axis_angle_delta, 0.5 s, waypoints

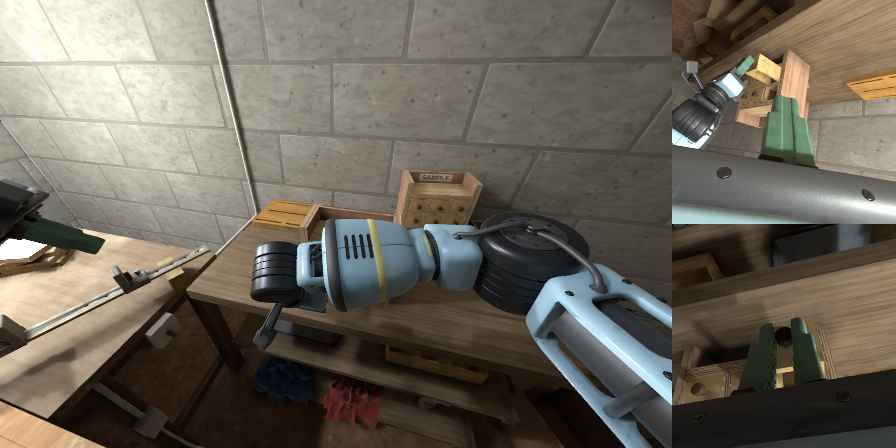R 510 54 905, 41 -11 -91, 24 97 0, 14. L 478 373 1106, 26 -66 -71, 93 36 0, 0. Base. Head -1 35. Camera 202 -2 1329, 82 -2 -57, -2 -100 0

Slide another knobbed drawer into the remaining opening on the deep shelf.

right position: 0.4 -0.1 0.0; gripper: 1.2
left position: 0.0 0.0 0.0
